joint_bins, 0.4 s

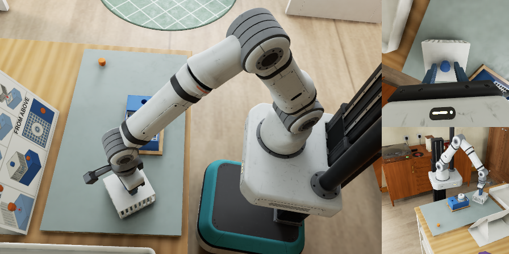R joints -31 29 106 0 45 -14, 501 266 905, 0 0 -100, 71 -70 0, 43. Torso joints 457. Base. Camera 339 610 1816, 2 -53 -85, -99 -15 7

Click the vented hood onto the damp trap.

128 129 128 128 127 128 1 128 128 128 128
